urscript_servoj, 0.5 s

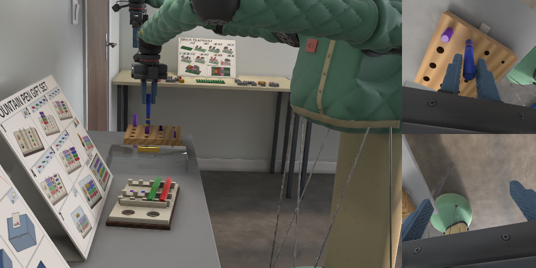R joints 127 93 -114 116 -86 103 -137, 551 -633 305, 0 0 -100, -34 -94 0, 110. L joints 96 -2 -102 95 95 -77 3, 605 -305 142, 0 0 -100, -100 5 0, 21. Torso joints 645. Camera 1089 1123 422, -42 -87 -25, -91 42 5
servoj([2.2239, 1.6294, -1.9821, 2.0227, -1.5054, 1.7962, -2.3856]) # right
rq_move(0) # right
servoj([1.6832, -0.0305, -1.7883, 1.6604, 1.6566, -1.3374, 0.0460]) # left
rq_move(207) # left
set_torso([0.645])

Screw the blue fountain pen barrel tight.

servoj([2.2229, 1.6298, -1.9832, 2.0231, -1.5064, 1.7945, -2.3857]) # right
servoj([1.7190, -0.0407, -1.8268, 1.6552, 1.6966, -1.2975, 1.1477]) # left
set_torso([0.646])
